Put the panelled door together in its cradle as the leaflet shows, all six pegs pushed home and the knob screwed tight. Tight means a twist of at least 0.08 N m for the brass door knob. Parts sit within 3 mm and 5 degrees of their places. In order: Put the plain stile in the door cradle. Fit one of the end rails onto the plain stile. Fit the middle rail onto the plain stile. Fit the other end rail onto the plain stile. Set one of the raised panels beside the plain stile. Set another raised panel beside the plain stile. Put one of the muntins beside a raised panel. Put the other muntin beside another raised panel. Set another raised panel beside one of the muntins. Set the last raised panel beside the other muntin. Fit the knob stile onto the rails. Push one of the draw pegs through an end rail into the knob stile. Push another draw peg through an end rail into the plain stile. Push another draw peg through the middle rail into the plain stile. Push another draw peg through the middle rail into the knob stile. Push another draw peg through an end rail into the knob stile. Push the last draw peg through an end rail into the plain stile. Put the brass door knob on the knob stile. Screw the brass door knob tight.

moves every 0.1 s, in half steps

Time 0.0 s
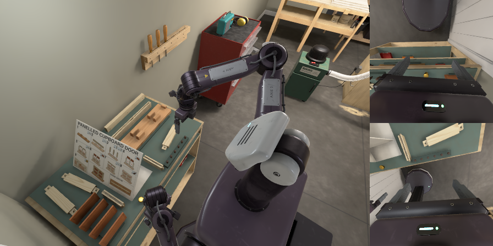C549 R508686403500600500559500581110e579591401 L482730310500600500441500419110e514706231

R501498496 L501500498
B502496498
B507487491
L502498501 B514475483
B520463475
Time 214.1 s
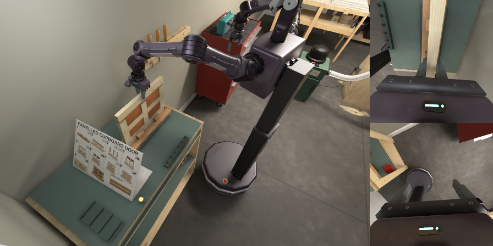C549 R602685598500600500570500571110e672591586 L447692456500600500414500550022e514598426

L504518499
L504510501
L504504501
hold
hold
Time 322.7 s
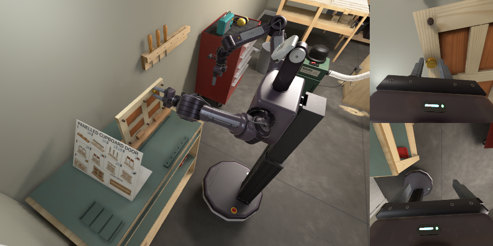C549 R567710529500600500550500587110e638615535 L462692473413499549487597478039e512632379

L502498499507500496500
L502498499541500478500e495512497
L501500496575500458500
L501500496587502451500e482556473
L501500496592502450500
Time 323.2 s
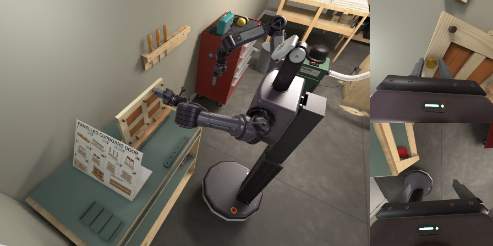C549 R567710529500600500550500587110e638615535 L462692473413499549518593533039e510638376

L501498496592502448500
L502498499592502448500e489590462
L502498499592500450500
L501500496592500450500
L501498498592502450500
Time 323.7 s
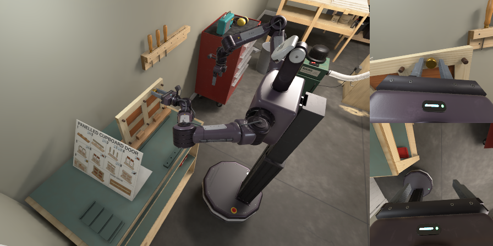C549 R567710529500600500550500587110e638615535 L462692473413499549548516586039e508659367

L501498496590502449500
L502498499590502449500
L502498499592500450500
L502500499592500450500
L504500499592502448500
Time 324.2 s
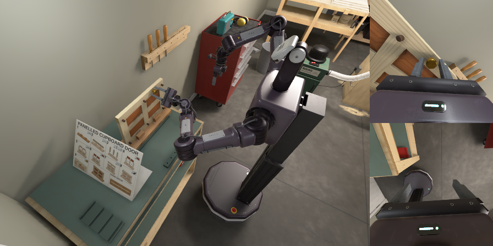C549 R567710529500600500550500587110e638615535 L462692473413499549533425557039e510675363

L503498497592502448500e515546491
L503498497592500450500
L502498499592500450500
L502500499592502448500e517542498
L502498499592502448500
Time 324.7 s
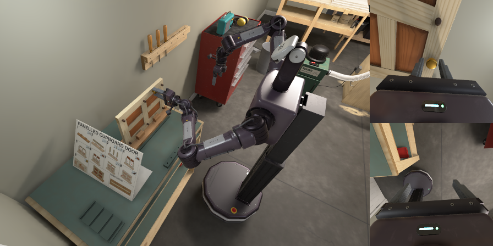C549 R567710529500600500550500587110e638615535 L462692473413499549486405473039e515688361

L502498499590502449500
L502500499590502449500e522542502
L503498497592500448500
L502498499592500448500
L502498499585502452500e525538507
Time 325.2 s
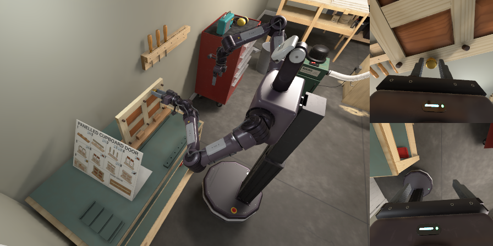C549 R567710529500600500550500587110e638615535 L462692473413499549453474416039e522700361

L502498499553502471500
L501498496
L501498496502500499500
L501498498500500500484
L502500499
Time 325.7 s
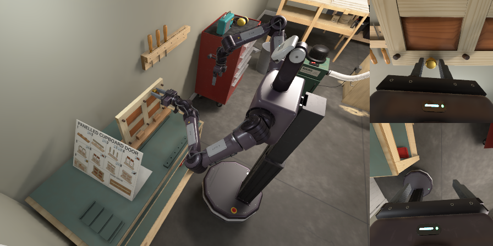C549 R567710529500600500550500587110e638615535 L462692473413499549451492413039e524703361

hold
hold
hold
hold
L501498498493500504494
L501498498461500523500
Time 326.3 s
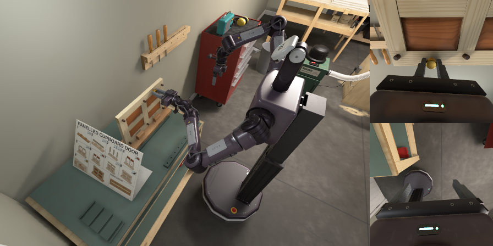C549 R567710529500600500550500587110e638615535 L462692473413499549451489414027e524703361

L502498499427498543500e475464500
L502498499412498551500
L501498498408498552500
L502498499408498552500e475456500
L502498499410500553500
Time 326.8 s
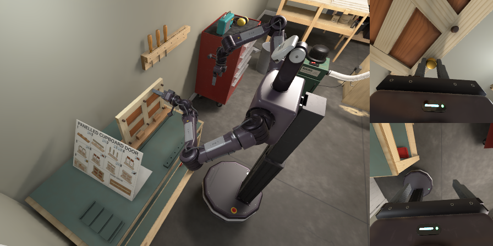C549 R567710529500600500550500587110e638615535 L462692473413499549476414455027e517692361

L502498499408500552500
L502498499408498552500e480454507
L502498499410498553500
L502500499410498553500
L502500499408498552500e485454509
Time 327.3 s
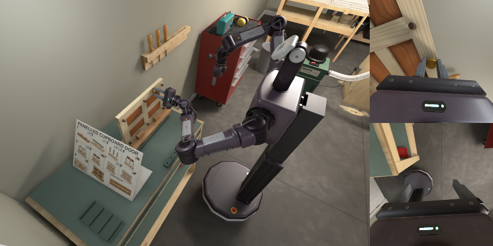C549 R567710529500600500550500587110e638615535 L462692473413498549524411539027e512680362

L502500499408498552500
L502500499408498550500
L501500498408498550500e491450510
L501500498408498552500
L503500497408498552500
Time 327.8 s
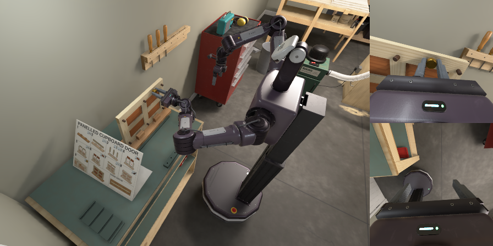C549 R567710529500600500550500587110e638615535 L462692473413498550550493587027e508665365

L503500497408498550500e497442518
L501500498408498552500
L501500498410498553500
L501498496410498553500
L501498496408498552500
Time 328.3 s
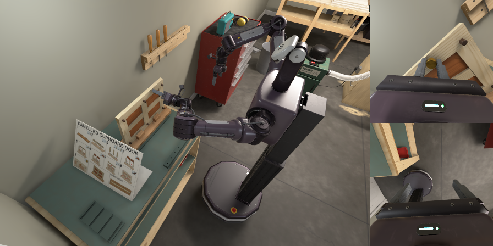C549 R567710529500600500550500587110e638615535 L462692473413499549528582551027e508648371

L501498498410498551500
L502500499410500551500e514440533
L503498497415500548500e520436541
L501498496449500530500
L501498498483500510500
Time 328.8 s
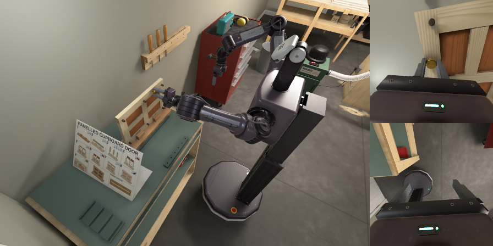C549 R567710529500600500550500587110e638615535 L462692473413499550487597479027e512632379

hold
hold
hold
hold
hold
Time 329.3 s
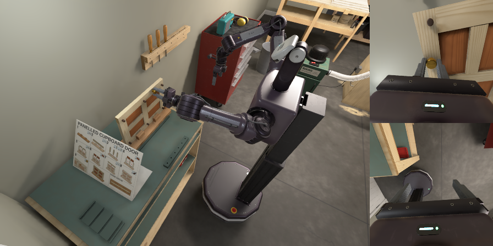C549 R567710529500600500550500587110e638615535 L462692473413499549487597478027e512632379

hold
L501498496502500501500
hold
hold
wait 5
L503498497500500500512
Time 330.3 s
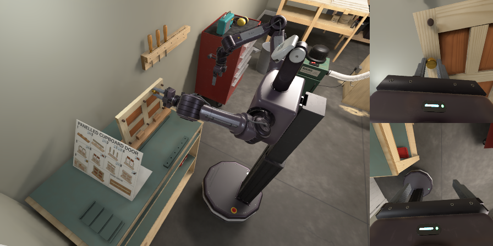C549 R567710529500600500550500587110e638615535 L462692473413499549487597478027e512632380

hold
hold
L501498498
hold
hold
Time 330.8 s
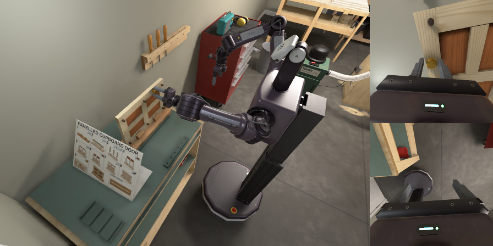C549 R567710529500600500550500587110e638615535 L462692473413499549487597478039e512632379

L503498497507500498500
L501498496534500482500e497510497
L501500498564500463500
L502500499576500456500
L501498496580502457500e482552475
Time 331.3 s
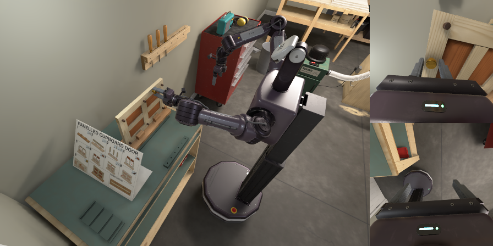C549 R567710529500600500550500587110e638615535 L462692473413500549510598518039e510637376

L501498496580502457500
L501500496580500457500
L502498499578502456500e491572471
L502498499578502456500e495588465
L501498496578500456500
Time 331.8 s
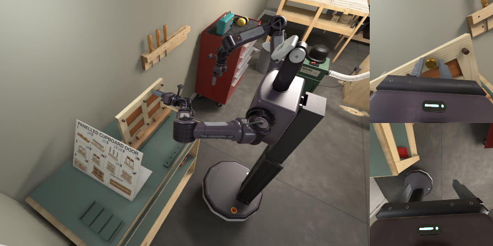C549 R567710529500600500550500587110e638615535 L462692473413500549543547577039e508655368

L501498496580500457500
L502498499579502459500
L502500499572502461500
L502498499544500474500
L502498499515500491500
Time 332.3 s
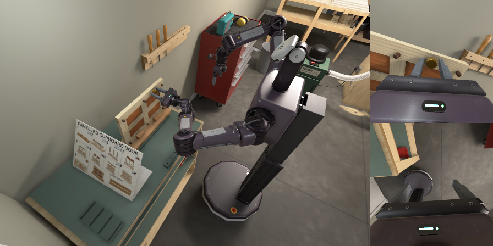C549 R567710529500600500550500587110e638615535 L462692473413499549548475584039e509668364

hold
L502500499499500502482
hold
hold
L503498497
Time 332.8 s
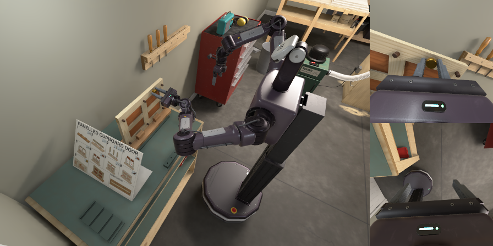C549 R567710529500600500550500587110e638615535 L462692473413499549548474584027e509668364

hold
hold
L502498499495500503492
L502498499466500518500
L502498499436500537500
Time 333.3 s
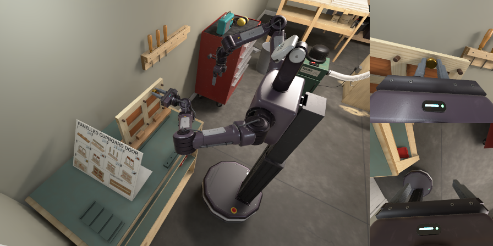C549 R567710529500600500550500587110e638615535 L462692473413499549549494587027e508667365

L503498497422500544500e492450514
L503498497422498544500
L502498499422498544500
L502498499422498546500
L503498497422500546500
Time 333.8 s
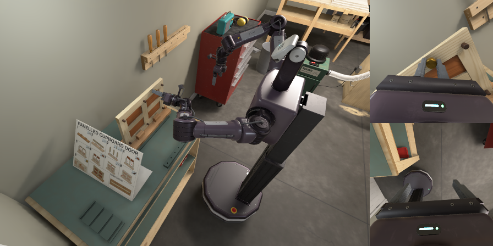C549 R567710529500600500550500587110e638615535 L462692473413499549533573560027e508652370

L503498497422500546500
L502498499422498544500
L502498499422498544500
L502498499422498544500e517442531
L503498497429498541500
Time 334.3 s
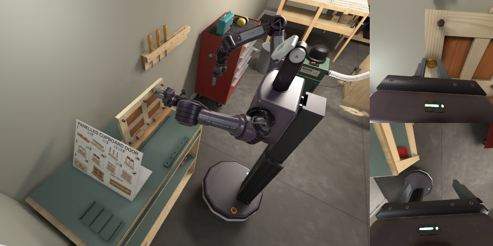C549 R567710529500600500550500587110e638615535 L462692473413499549494599491027e510636377

L503498497456500526500
L501498496485500509500
L501498496
hold
L501498498501500498513
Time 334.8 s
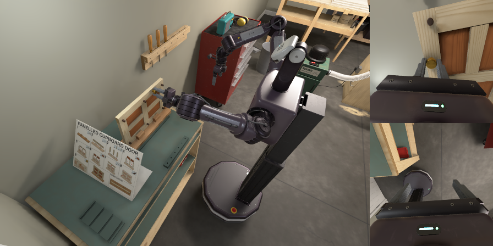C549 R566710529500600500550500587110e638615535 L462692473413499550486597478027e512632380

hold
L503498497
hold
hold
hold
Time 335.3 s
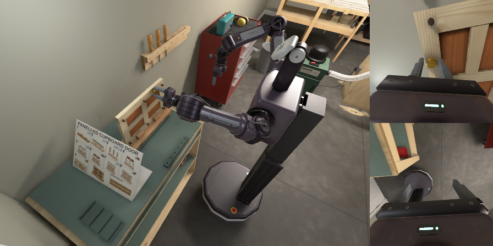C549 R567710529500600500550500587110e638615535 L462692473413499550487597478040e512632379

L501500498507500498500
L501500498534500482500e497508503
L502500499564500463500
L503498497578500456500
L500498494580500457500e484554475
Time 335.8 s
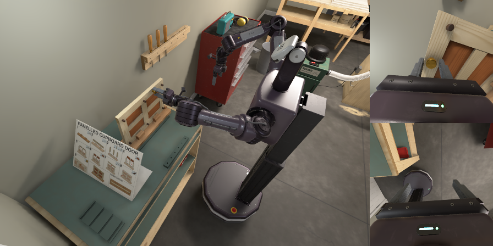C549 R567710529500600500550500587110e638615535 L462692473413499549514596526040e510636377

L501498496578502456500
L501500496578502456500
L502498499580502457500e492572475
L502498499580500457500e495590472
L501498496578500456500
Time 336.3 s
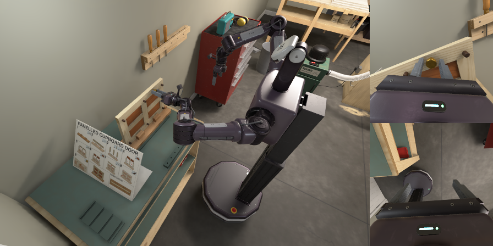C549 R567710529500600500550500587110e638615535 L462692473413500549545538581040e508655368

L501498496577502458500
L502498499577502458500
L502500499573500459500
L502500499546500475500
L502498499
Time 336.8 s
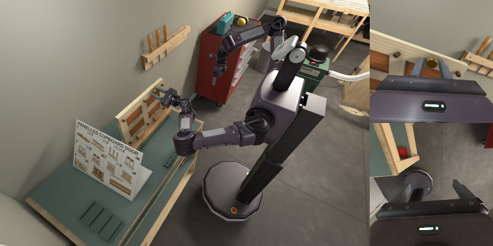C549 R567710529500600500550500587110e638615535 L462692473413499549548473584040e509668364

hold
L502498499499500502481
hold
L502500499500500500500
hold
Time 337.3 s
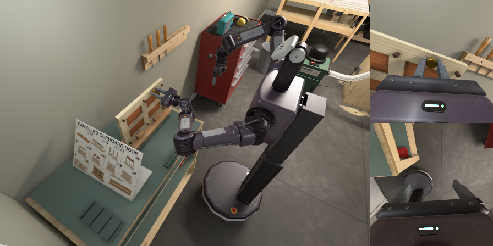C549 R567710529500600500550500587110e638615535 L462692473413499549548474584027e509669364

L503498497
hold
L501498496495500503500
L501498498466500520492
L502498499436500537500e494460513
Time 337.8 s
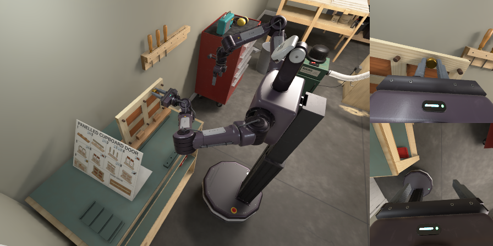C549 R567710529500600500550500587110e638615535 L462692473413499549549494587027e508667364

L502498499424498544500
L503498497422498544500
L503498497420498543500
L503498497420498545500
L502498499422500546500
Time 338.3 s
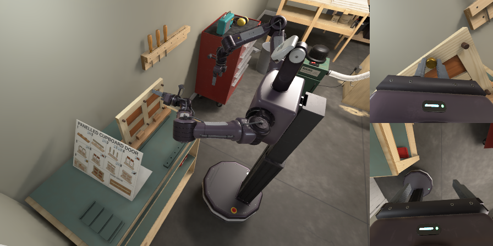C549 R567710529500600500550500587110e638615535 L462692473413499549533573560027e508652369

L502498499422500544500
L503498497422498544500
L503498497422498546500
L502498499422500546500e515440537
L502498499427500541500e518442534
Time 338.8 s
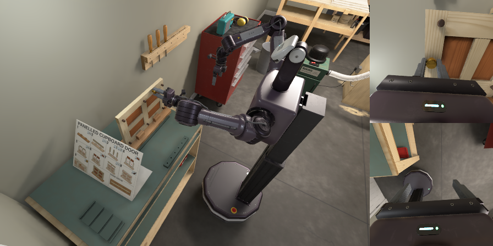C549 R566710529500600500550500587110e638615535 L462692473413499550494599492027e510636377

L503498497454498525500
L501498496
L501498496498500501500
hold
hold
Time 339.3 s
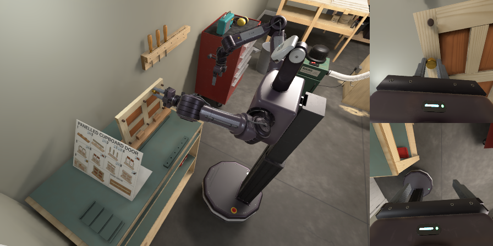C549 R567710529500600500550500587110e638615535 L462692473413499549487597478027e512632379

L501498498499500502516
hold
L501498496
hold
hold
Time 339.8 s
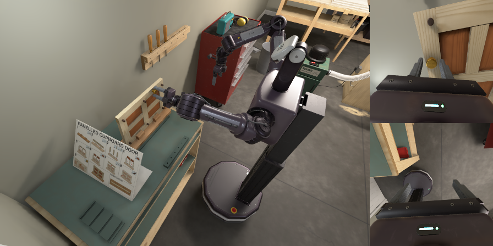C549 R567710529500600500550500587110e638615535 L462692473413499549486597478043e512631380

hold
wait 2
L510498492
L523498485498498499500e497512489
L538492481498498501500e494512484
L549488478496496501500e501498488
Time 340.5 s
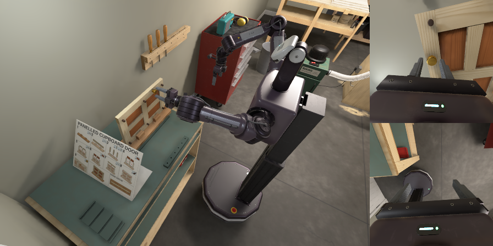C549 R567710529500600500550500587110e638615535 L467692471413499549486596477043e512632378

L559482480495496503500e507478496
L569476483495498505500e507478496
L573474482493496504500e500500484
L569474481493496502500e491520471
L563478481495496503500e488534474
